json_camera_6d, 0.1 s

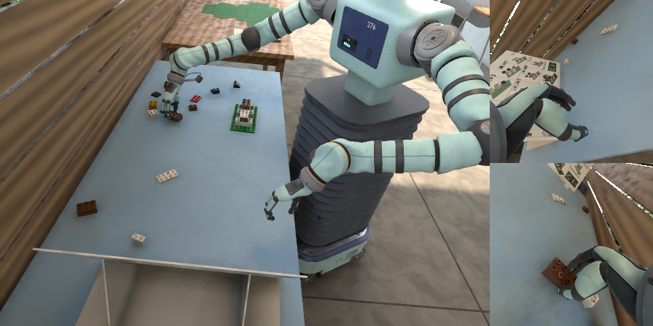R -280 -190 1237, -9 76 65, -46 55 -70, 27, tips 13 20 104, 18 59 105, 4 60 105. L 92 125 821, -9 76 65, 95 -13 27, 41, tips 12 -12 104, 18 -66 105, 3 -66 106. Base. Camera 1448, 9 -76 -65
{"right": {"position": [-0.280, -0.190, 1.237], "rotation": [0.886, 0.355, -0.299, -0.457, 0.547, -0.701], "gripper": 0.027, "thumb": [0.013, 0.020, 0.104], "index": [0.018, 0.059, 0.105], "middle": [0.004, 0.060, 0.105]}, "left": {"position": [0.092, 0.125, 0.821], "rotation": [-0.288, -0.643, 0.710, 0.954, -0.127, 0.273], "gripper": 0.041, "thumb": [0.012, -0.012, 0.104], "index": [0.018, -0.066, 0.105], "middle": [0.003, -0.066, 0.106]}, "base": [0.000, 0.000, 0.000]}

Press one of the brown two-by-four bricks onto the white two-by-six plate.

{"right": {"position": [-0.258, -0.203, 1.226], "rotation": [0.865, 0.378, -0.330, -0.495, 0.532, -0.687], "gripper": 0.011, "thumb": [0.016, 0.044, 0.095], "index": [0.017, 0.043, 0.100], "middle": [0.004, 0.052, 0.102]}, "left": {"position": [0.093, 0.125, 0.821], "rotation": [-0.288, -0.643, 0.710, 0.954, -0.126, 0.273], "gripper": 0.041, "thumb": [0.012, -0.012, 0.104], "index": [0.017, -0.066, 0.105], "middle": [0.003, -0.066, 0.106]}, "base": [0.000, 0.000, 0.000]}
